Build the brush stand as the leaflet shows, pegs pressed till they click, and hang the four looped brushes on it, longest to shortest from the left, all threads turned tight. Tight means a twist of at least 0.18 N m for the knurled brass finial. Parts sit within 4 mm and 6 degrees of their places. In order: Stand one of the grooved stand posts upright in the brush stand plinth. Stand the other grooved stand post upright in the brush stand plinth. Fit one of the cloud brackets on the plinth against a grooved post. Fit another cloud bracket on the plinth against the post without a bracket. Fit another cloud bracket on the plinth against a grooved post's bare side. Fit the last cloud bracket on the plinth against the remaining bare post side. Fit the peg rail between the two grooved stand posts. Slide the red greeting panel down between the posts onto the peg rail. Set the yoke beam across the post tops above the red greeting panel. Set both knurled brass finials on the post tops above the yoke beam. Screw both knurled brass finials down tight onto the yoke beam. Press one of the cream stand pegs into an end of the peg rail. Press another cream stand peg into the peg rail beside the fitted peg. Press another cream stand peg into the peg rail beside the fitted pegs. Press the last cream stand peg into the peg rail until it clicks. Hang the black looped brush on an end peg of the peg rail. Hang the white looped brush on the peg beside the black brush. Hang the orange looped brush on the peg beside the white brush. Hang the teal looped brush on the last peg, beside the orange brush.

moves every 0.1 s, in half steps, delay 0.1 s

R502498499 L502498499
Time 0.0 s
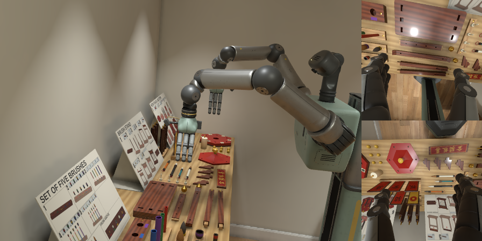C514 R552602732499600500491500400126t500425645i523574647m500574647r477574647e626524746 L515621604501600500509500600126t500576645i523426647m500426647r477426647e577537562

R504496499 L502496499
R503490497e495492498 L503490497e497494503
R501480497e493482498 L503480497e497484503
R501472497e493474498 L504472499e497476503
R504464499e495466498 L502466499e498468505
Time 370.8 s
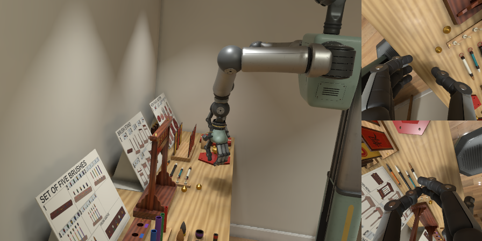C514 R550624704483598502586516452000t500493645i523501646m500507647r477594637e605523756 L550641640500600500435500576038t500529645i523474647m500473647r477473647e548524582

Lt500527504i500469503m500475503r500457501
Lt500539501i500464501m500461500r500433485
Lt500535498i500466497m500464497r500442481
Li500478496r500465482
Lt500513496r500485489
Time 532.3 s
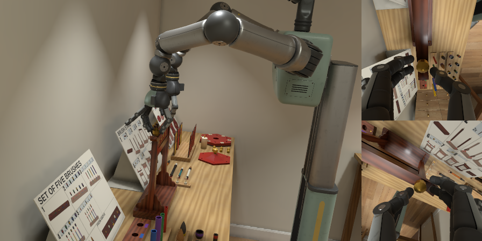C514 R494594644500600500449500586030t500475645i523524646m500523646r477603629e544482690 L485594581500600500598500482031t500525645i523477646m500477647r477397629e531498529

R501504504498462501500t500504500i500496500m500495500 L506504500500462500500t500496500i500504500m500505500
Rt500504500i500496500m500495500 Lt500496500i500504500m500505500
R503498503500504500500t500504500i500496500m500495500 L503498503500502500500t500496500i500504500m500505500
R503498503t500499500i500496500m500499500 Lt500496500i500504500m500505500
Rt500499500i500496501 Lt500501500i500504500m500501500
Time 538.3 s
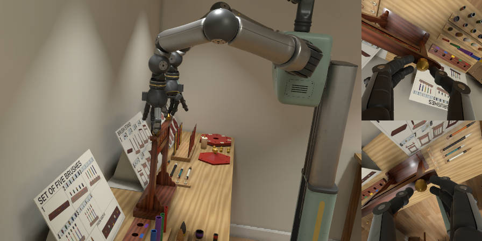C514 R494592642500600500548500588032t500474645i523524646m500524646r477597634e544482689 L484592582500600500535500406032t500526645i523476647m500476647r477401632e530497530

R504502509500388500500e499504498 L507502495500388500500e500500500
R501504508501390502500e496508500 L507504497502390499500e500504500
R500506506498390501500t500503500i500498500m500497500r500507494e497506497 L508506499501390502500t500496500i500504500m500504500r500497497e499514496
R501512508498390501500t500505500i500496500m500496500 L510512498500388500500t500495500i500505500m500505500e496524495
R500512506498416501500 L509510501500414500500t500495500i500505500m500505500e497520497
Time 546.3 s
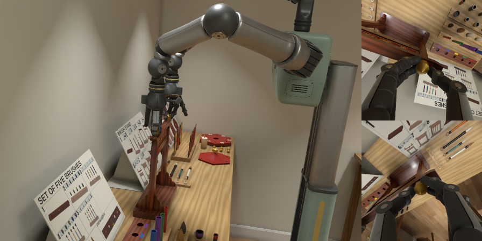C514 R494595641500600499573501568020t500479645i523507646m500517646r477587641e540493695 L483596582500600500504500400017t500519645i523489646m500484647r477416643e530493532

R497496499500614500500e494522496 L505496509498614501500e495500510
R497498499499616498500e495514491 L507496508500616500500e496506506
R497496499499616498500e497504486 L508496505500616500500
R498496501500616500500e498504490 L510496505500616500500e497504503
R497496503502616499500e497504493 L512496504498616501500e498502505
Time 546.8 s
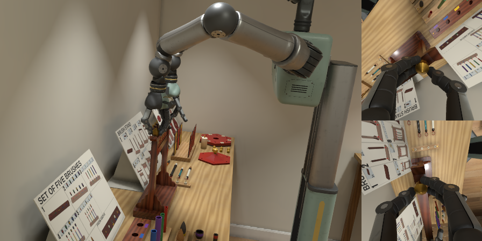C514 R492595641500600499595500469020t500479645i523507646m500517646r477584643e539498695 L484596584500600501415500448017t500519645i523489646m500484647r477416643e530492533

R498498505500616500500e499504492 L511496502498616501500e498498505
R498498507500616500500e499506496 L509496501498618501500e499500503
R501496508500616500500e499504498 L511496500500616500500e499500503
R501496508499616498500e499502496 L510496498500616500500e499504498
R504496509499614498500e497506499 L509496496498614501500
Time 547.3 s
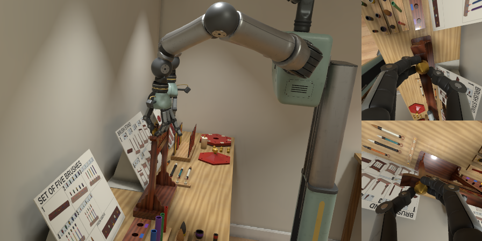C514 R491595642499600499519499402020t500479645i523507646m500517646r477584643e539499695 L486596584500600501413500550017t500519645i523489646m500484647r477416643e531492533

R504496509502616499500e500502500 L509496495498616501500e499506498
R506496511502616499500e500500500 L507496495498616501500e499506498
R507496508500614500500e501502502 L504496494500614500500e499504498
R507498508500616500500e500506504 L502496493500616500500e499502498
R509496507499614498500e499506503 L502496495498614501500
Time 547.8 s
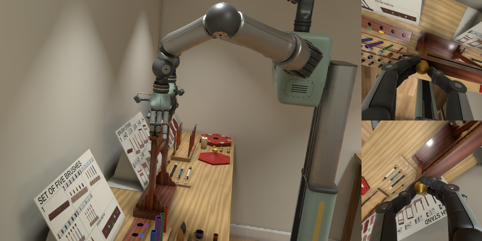C514 R491595643499600500422499437020t500480645i523507646m500517646r477584643e539499696 L487596582500600500503500600017t500519645i523489646m500484646r477416643e531492531

R508496505499616498500m500493498e498514505 L500496496498616501500
R508496505500588500500t500504499i500497499m500496499r500503499 L499494498500588500500t500496499i500502500m500504499r500497499
R506496504500544500500t500501500i500500501m500500501r500501500 L500494500500544500500t500501500i500501500m500501500r500499500
R503494501500498500500t500499500i500501500m500501500 L504492500500498500500i500499500m500499500
R502490499500468500500r500498501 L507490502501466502500r500502501
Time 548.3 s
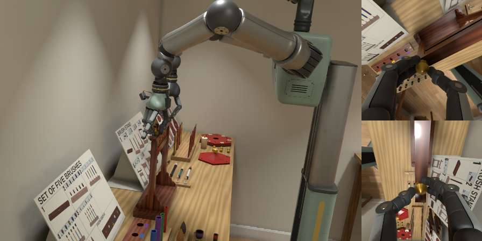C514 R492595644500600499400500504022t500479645i523507647m500518647r477585643e539501699 L486595581500600500568500573019t500520645i523488647m500483647r477415643e532490532

R502488499500438500500t500499499i500501499m500501499r500499500 L506488504501438502500t500500499i500499499m500499499r500501500
R500490500500410500500t500499499i500501499m500502499r500499501e504474483 L505490507500412500500t500501500i500498500m500499500r500501501
R498490501499394503500t500495500i500507500m500505500r500503498e505466479 L503490507500394500500t500505500i500493500m500495500r500497498
R497490499499390503500t500493500i500512499m500506500r500511493 L504490509500388500500t500508500i500487500m500494500r500489493
R499492498500392500500t500495500i500514500r500511493 L504492509500392500500t500507500i500490500r500489493
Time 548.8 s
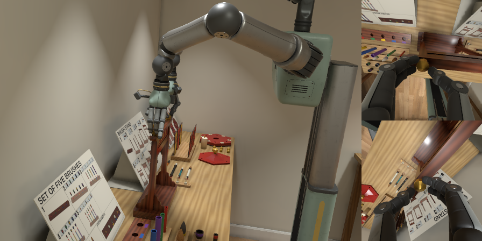C514 R491593644499600499424499436027t500476644i523511647m500521646r477585643e540495696 L487593582500600500501500600025t500523645i523484647m500480647r477415643e532492530

R503496497500390500500t500497500m500502500r500511493 L503496507500390500500t500503500r500490493
R502498495498390501500t500500501r500507494e507472474 L500498506500390500500t500499500r500493495e491516505
R505500496498388501500t500502500r500505496 L500498506500388500500
R505498496501390502500r500507494 L500498506500390500500e494498513
R507498497501390502500t500502500 L498498507500390500500r500495495
